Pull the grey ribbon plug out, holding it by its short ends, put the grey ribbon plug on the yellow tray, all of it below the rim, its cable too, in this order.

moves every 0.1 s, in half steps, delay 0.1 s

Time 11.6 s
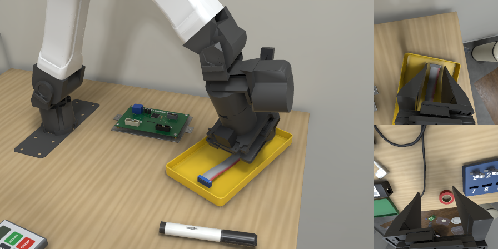C534 R464581240498600502536499593075 L539602397541586531571492430038

L496488498
L496466496
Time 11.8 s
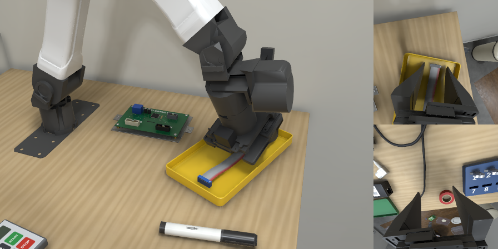C534 R464581240498600502536499593075 L539602397540586531570492429050

L500434496500500500500
L504410498
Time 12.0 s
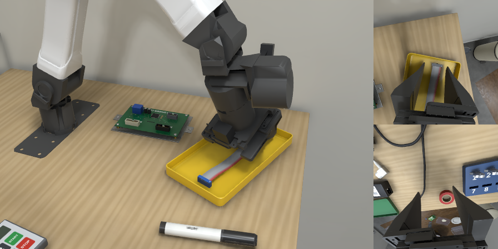C534 R464581240498600502536499593075 L538598397539587531570494429050

L504408498
L502424498
